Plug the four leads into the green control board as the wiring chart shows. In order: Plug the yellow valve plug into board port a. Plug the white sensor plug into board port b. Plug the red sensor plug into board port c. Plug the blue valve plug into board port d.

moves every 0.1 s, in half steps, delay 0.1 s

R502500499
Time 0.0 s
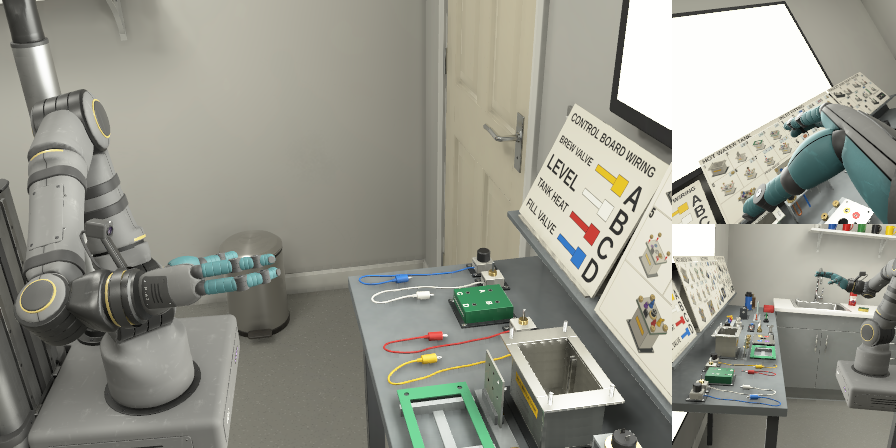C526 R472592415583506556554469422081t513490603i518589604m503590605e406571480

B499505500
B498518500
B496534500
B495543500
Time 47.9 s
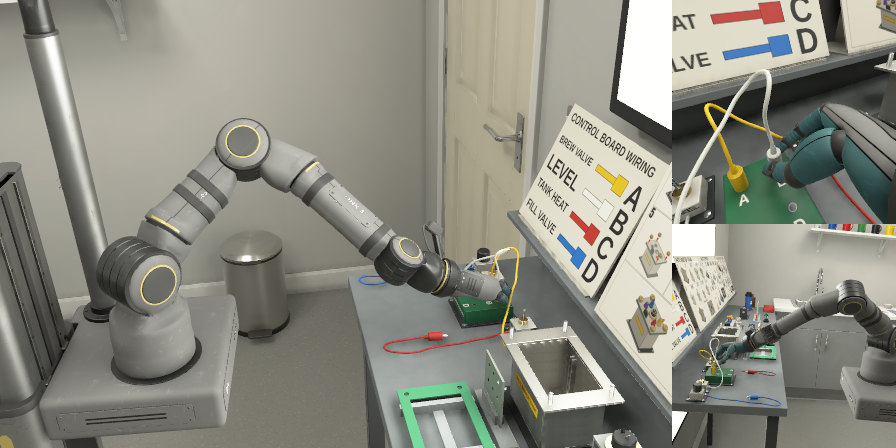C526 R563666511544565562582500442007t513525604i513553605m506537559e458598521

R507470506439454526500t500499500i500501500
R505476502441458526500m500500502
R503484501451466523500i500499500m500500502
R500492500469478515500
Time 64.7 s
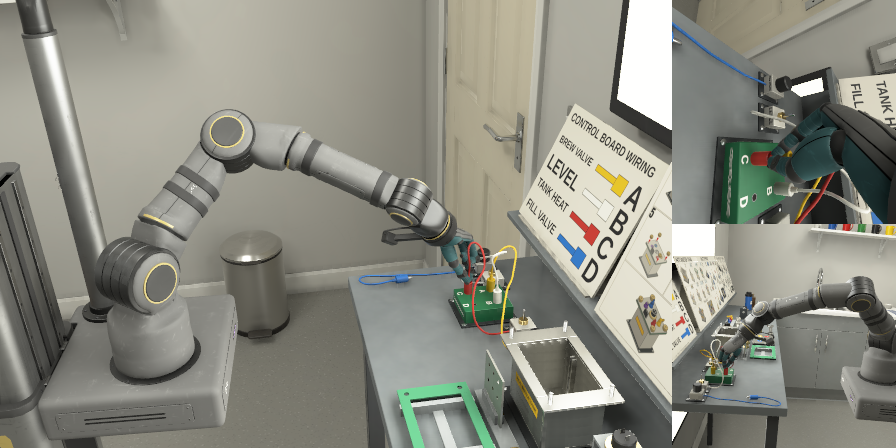C526 R552664521528594480562499579000t513533603i514545605m506537555e452595523

Rt501503499
R498500496t501504499
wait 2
R501498497t501503499m500500501
R500496500t500499500i500499500m500500502
R496486502t500492500i499507500m500500503
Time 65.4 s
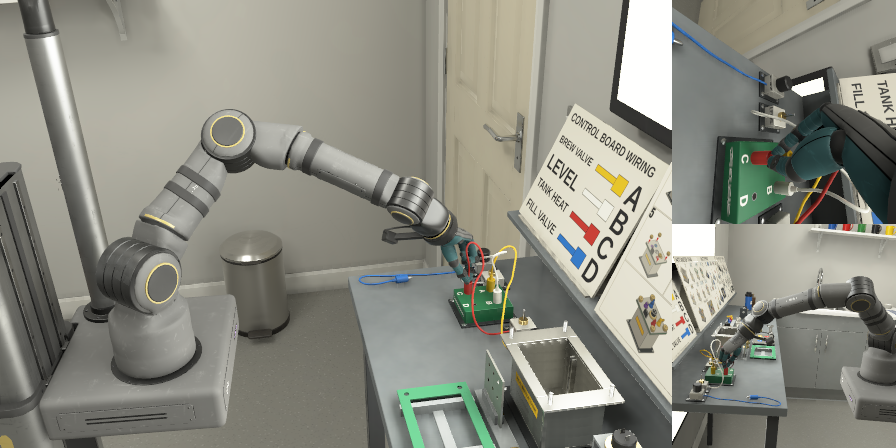C526 R551664521527594479562500579000t513533604i514545605m506537554e452595524

R488472508500498500500t500488501i499513500m500498505e483482497
R467454518499496498500t500488501i499513500e461466496
R444446531498488496500t500493500m499499503e439450493
R417456544498468490500t500497500e424436480
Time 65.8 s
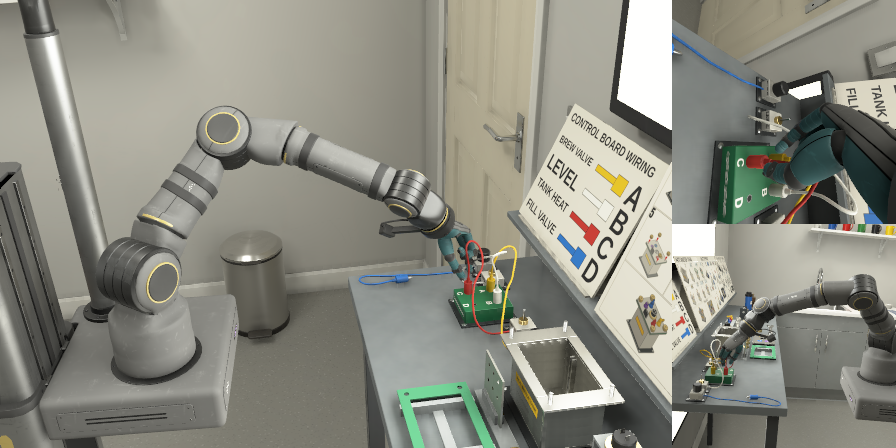C526 R549660522527594479561500579010t513523605i513556605m506535559e449592523

R400476551497444484500i500501500m500501502e426432460
R396500551495426480500e442440448
R403518548494418478500
R414536543494416478500
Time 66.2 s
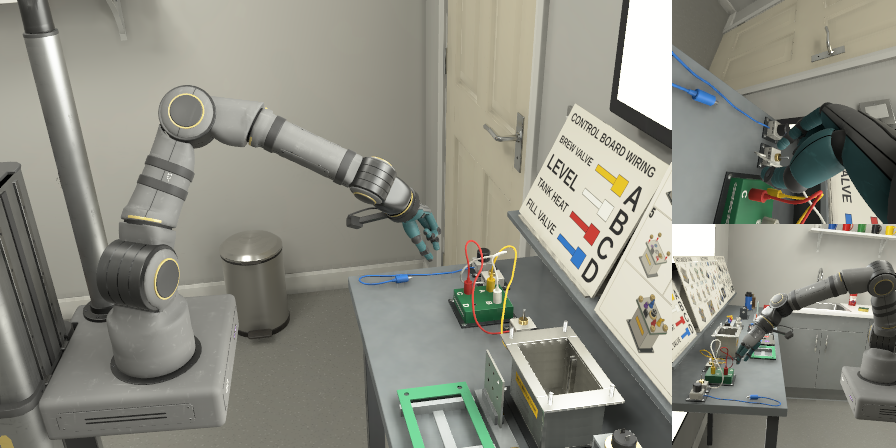C526 R534654531540591487537497593015t513520604i513559605m505536561e436581518

R423550543496418478500
R439564540498430481500
R455574537498446486500
R479568525498468492500
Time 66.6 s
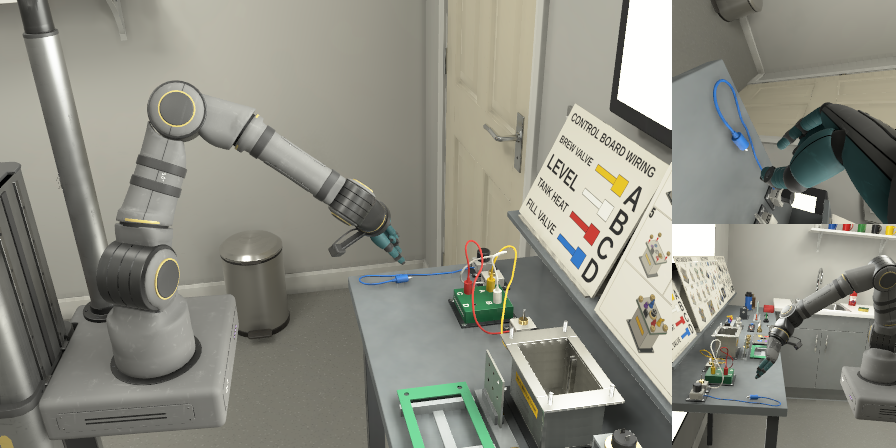C526 R520662540554584507489499599015t513520605i513559605m506536562e435579515

R496550515e528526522
R504526505
hold
R501502497500500500500
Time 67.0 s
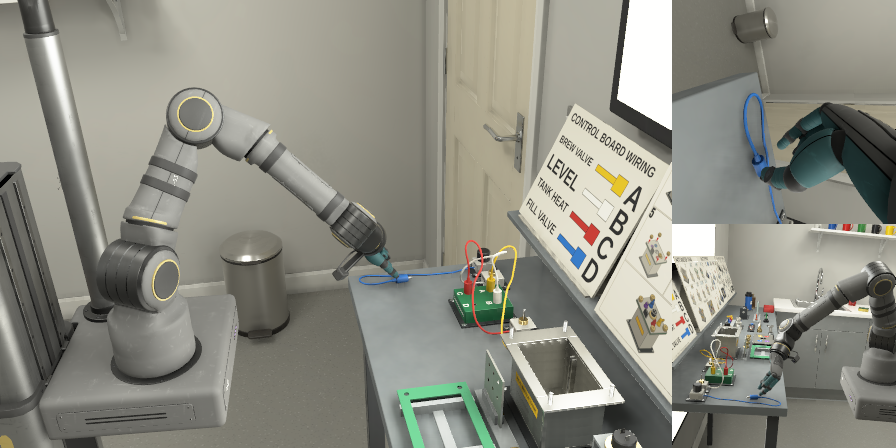C526 R518672544555582514475500597015t513520605i513559605m506536562e440583519

hold
hold
R504504498
R509510500
R514518502e515522522
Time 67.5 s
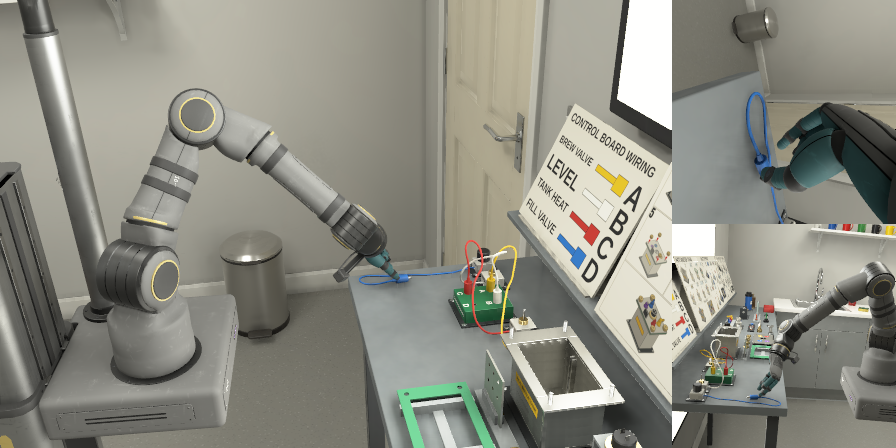C526 R518672544556582514475500597015t513520605i513559605m506536562e440584519

R517524503e517532532
R516522501e515532528
R512518501
R509510500
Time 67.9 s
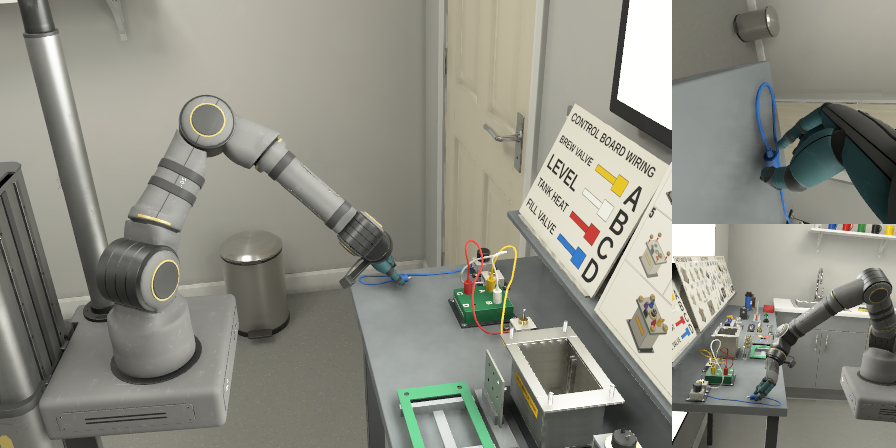C526 R521676544555582514475500597015t513520605i513559605m506536562e443588524

hold
hold
hold
Rt500505500i500496500
hold
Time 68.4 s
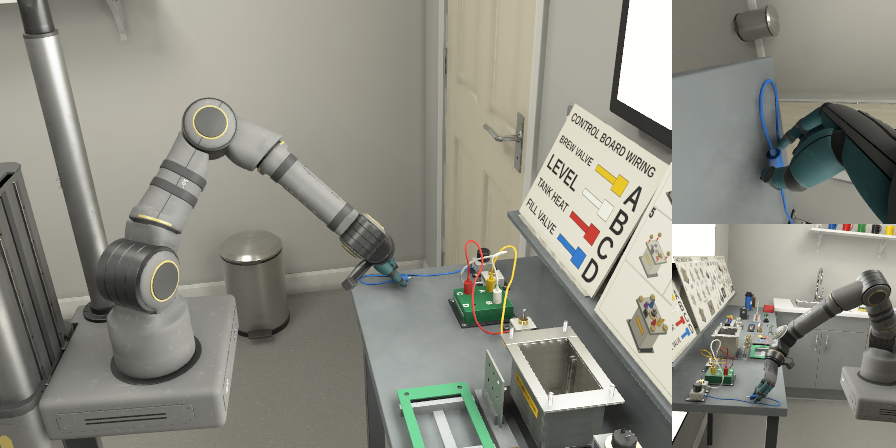C526 R522677545556582514475500597015t513520604i513559605m506536562e444590524

Rt500505500i500495500
Rt500505500i500495500
Rt500505500i500495500
Rt501505500i501494500
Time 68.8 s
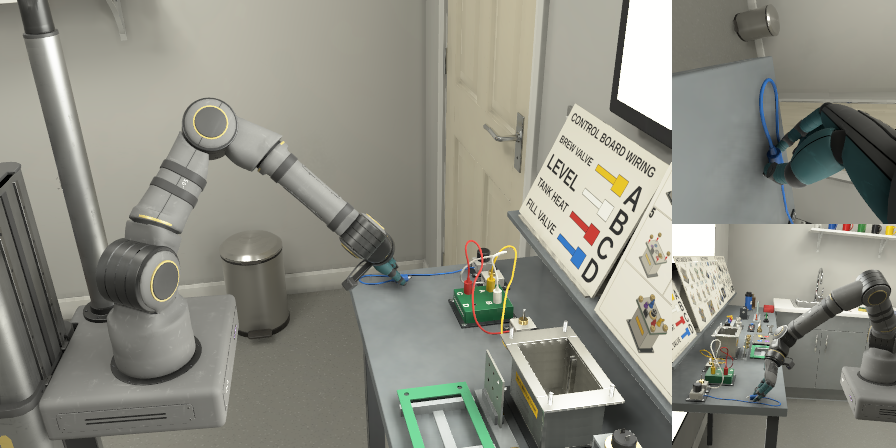C526 R522677545556582514475500597007t512526605i512555606m506536562e444590524

Rt501505500i501494500
Rt500501499i500497499
Rt500505498i501493498
Rt501509497i502489496m500500498
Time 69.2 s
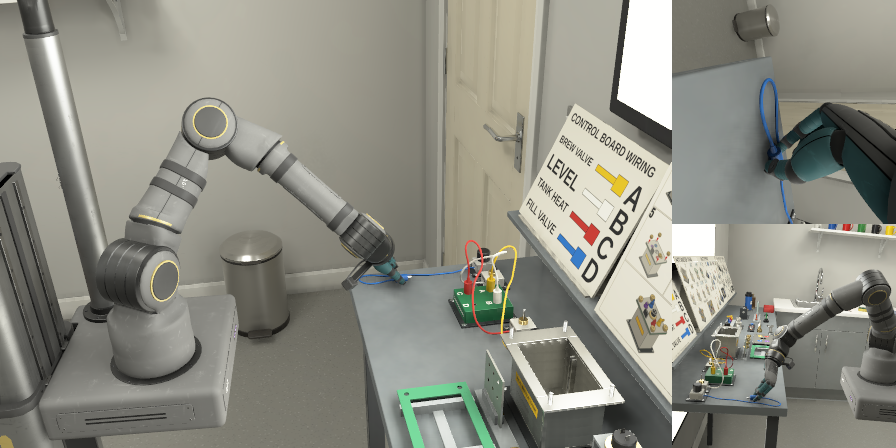C526 R522677545556582514475500597004t512528605i513553606m506536562e444589524

Rt501511497i502488496m500500497
hold
R496496495m500500497
R488488494
R478472486504504503500t501509497i501490497m500500497
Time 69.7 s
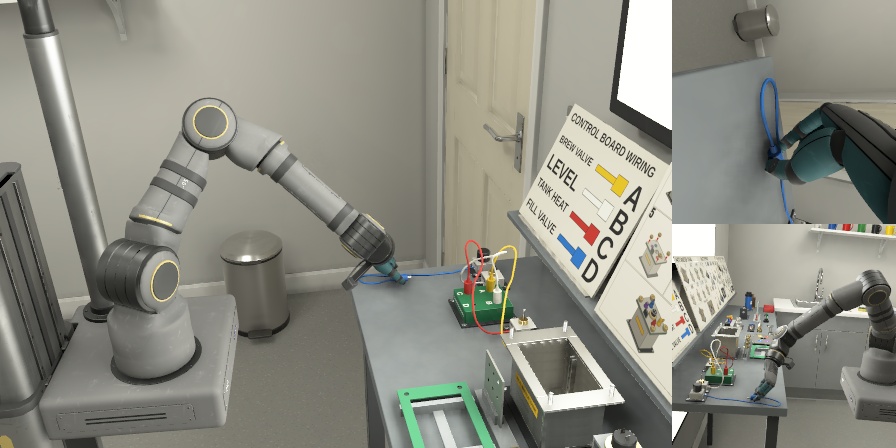C526 R522677545556582514475500597002t512529604i513552605m506536559e444589524

R469454472510510506500t501505498i501494498
R471446456522524514500t501504499i501495499m500500498
R482448449535538523500m500501499
R495458447545550530500
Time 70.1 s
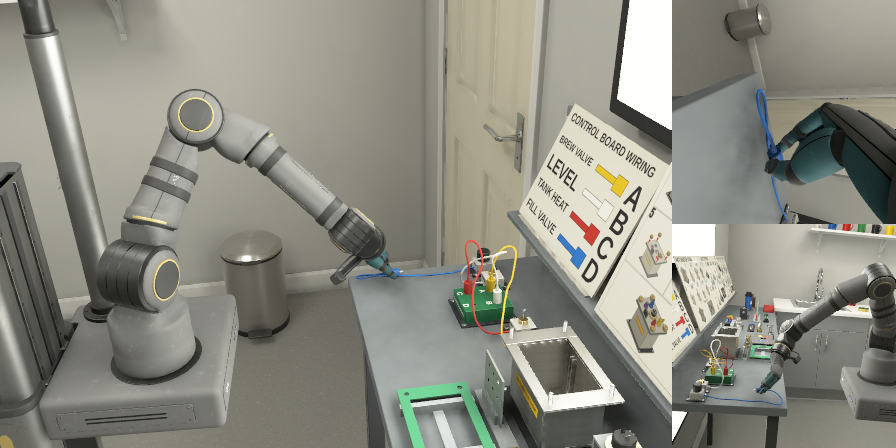C526 R517671541554583515481494598003t513528604i513552605m506537556e439583520

R505468449549556534500t501506498i501494498
R511474453551558533500
R515478453551556533500i500495498m500500501e511488468
R519482456550556532500t500505499
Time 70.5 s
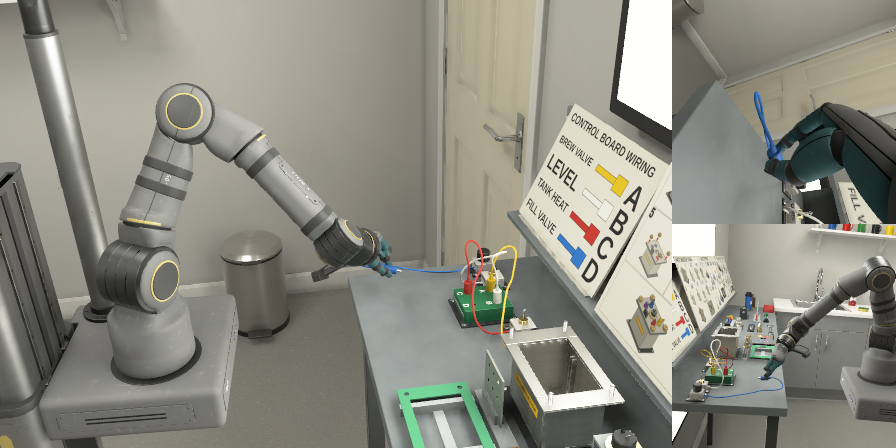C526 R516664532544587524516466593004t513529604i513552606m506537555e439579513

R520484457549556534500
R521488459549556534500
R521488459549556534500
R523490460550558532500
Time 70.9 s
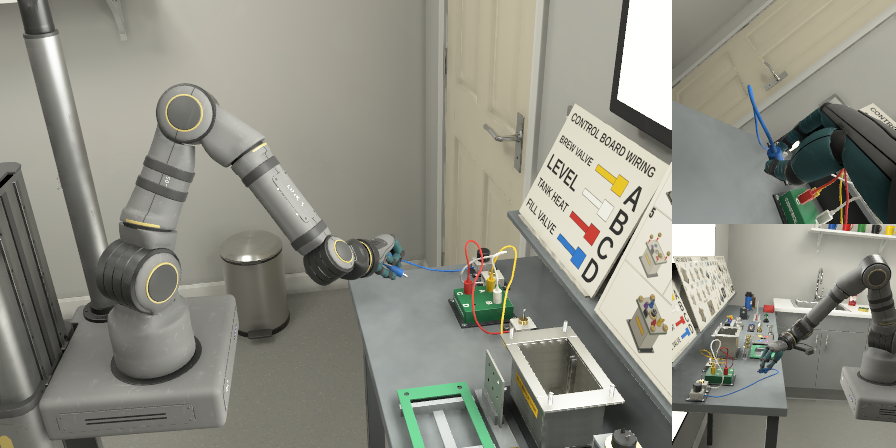C526 R519661525537585537553448567004t513528604i513552605m506537556e440578508

R525492459550558532500e503500501
R528494460548558532500e502502504
R530496461549556534500
R532496465549556534500
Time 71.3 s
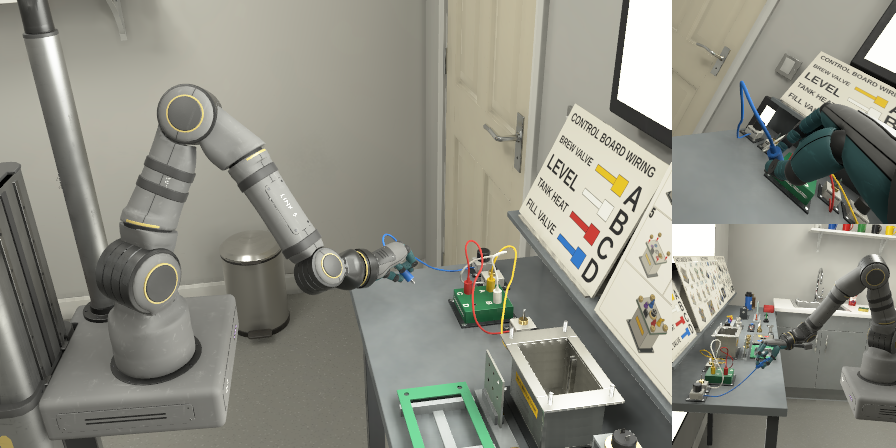C526 R523660519536579550580447527004t512528605i513552605m506537556e441578508

R534498464550558532500e498502505
R537500467550558532500e499502507
R542502467548558532500e501508515
R553504468549556534500t501507498i501493499m500500499e508512516
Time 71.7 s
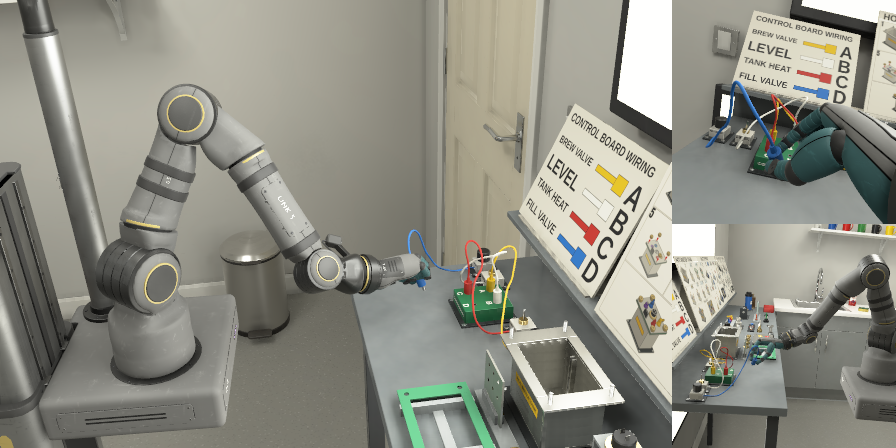C526 R529659513540570560591463482004t512528605i513552605m506537556e441578508

R563510470549556534500t501508497i501492498e516520525
R576516479542550529500t501509497i501491497m500500498e533532533
R587522492529536519500t502510497i502490497m500500498e546548542
R583524503516520510500t502511497i502489497e549556543
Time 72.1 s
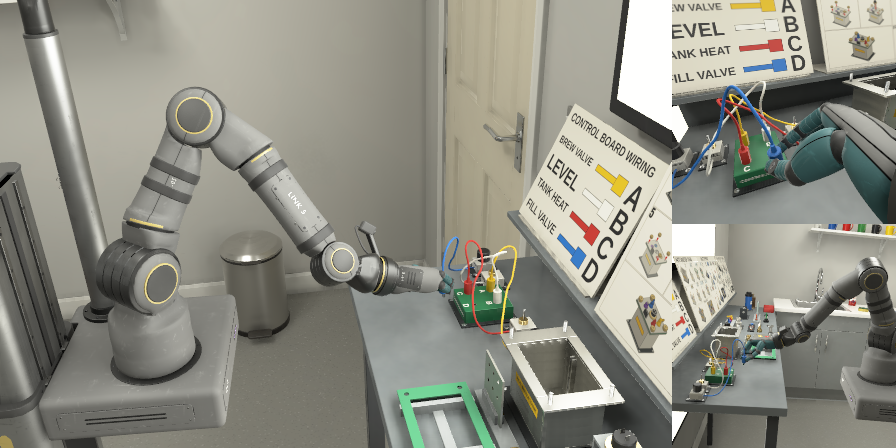C526 R540660508547560565584492446003t512529604i513552605m506537555e444581512

R562522510e539550537
R537514509t501511497i502488496m500500499e523534525
Rt501509497i501489496
Rt501506499i501493498
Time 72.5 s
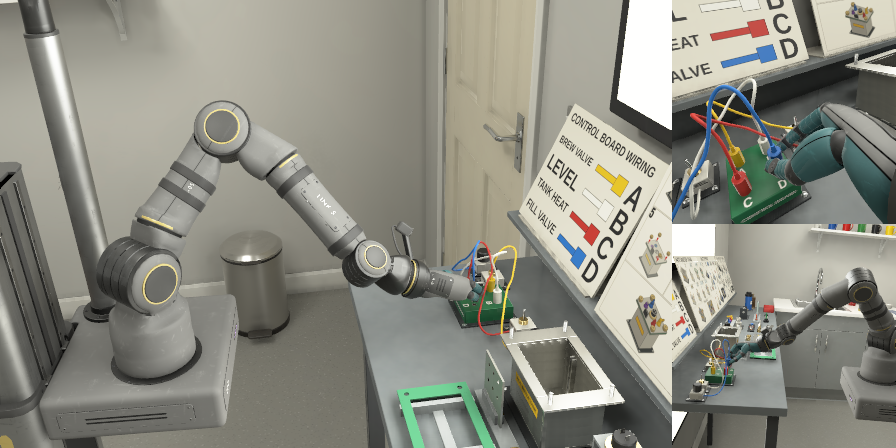C526 R552664509550558565579500439003t513529604i514551606m506537553e451589518

Rt500505498i500494498m500500501
Rm499500502
Rt501506498
Rt501507498i501493498
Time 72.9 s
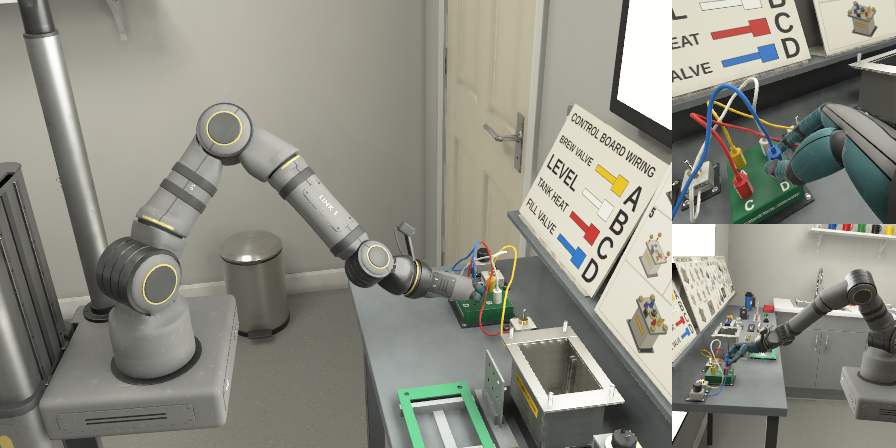C526 R552664510550558564579500439004t512528604i513551605m506537554e451590518

R500502500m500500501
R500506500501502502500
R500510500
R499510498
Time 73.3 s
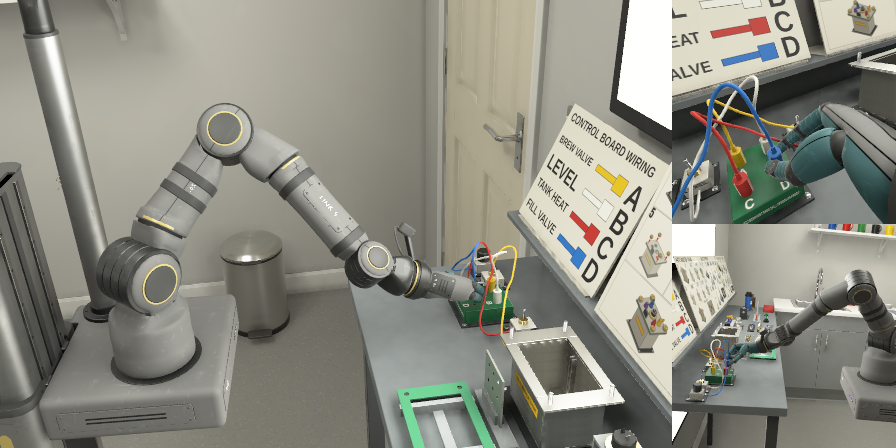C526 R552665510551558564579500438004t512528604i513551605m505537555e452590519

R499510498
R499508498
hold
Rt501508498i501492498m500500499
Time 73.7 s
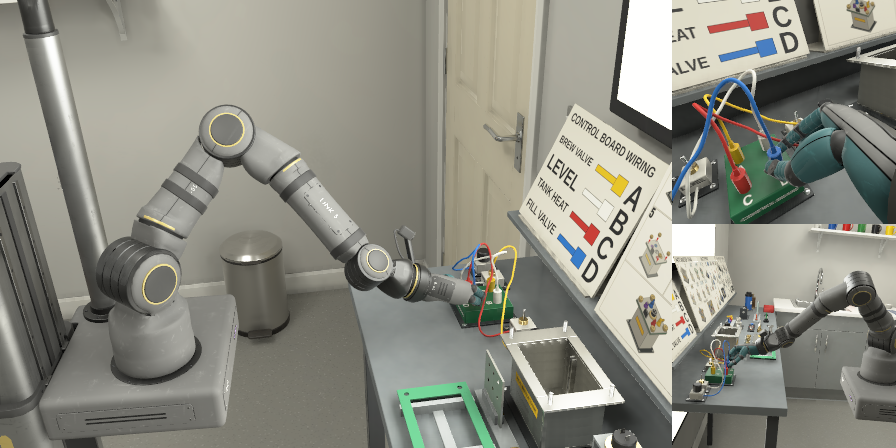C526 R552666510551558564578500438004t513528604i513551605m505537555e452591519

Rt501510497i502491497
Rt501511497i502490497m500500498
Rt501512496i502488496
Rt501513496i502487496
